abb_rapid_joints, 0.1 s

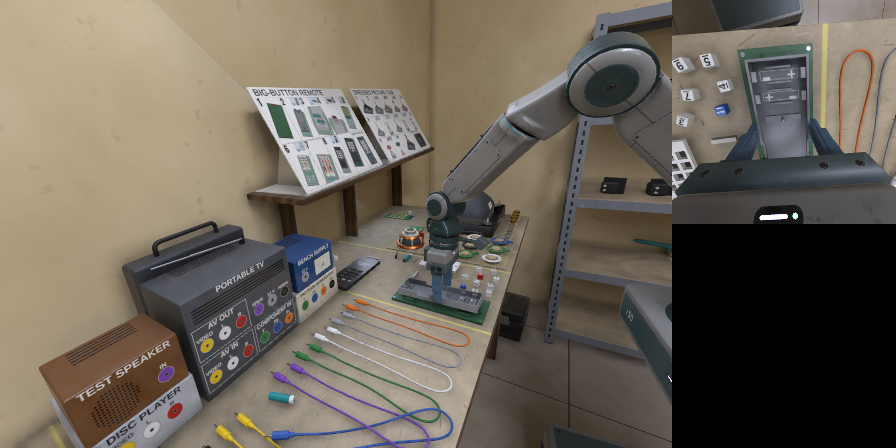R joints -19 39 -31 107 35 44 -24, 551 -21 35, 0 9 -100, 17 98 9, 69. Torso joints 433. Base. Camera 465 689 479, 44 -84 -33, -90 -43 -9
MoveAbsJ [-18.7,39.1,-30.8,107.4,35.5,44.1,-23.6], vmax, fine, tool0;
g_MoveTo 69.4;
Set_torso [433.0];
Set_base [0.0,0.0,0.0];

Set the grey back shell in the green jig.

MoveAbsJ [-18.5,39.4,-30.6,107.3,35.7,43.9,-23.9], vmax, fine, tool0;
g_MoveTo 67.0;
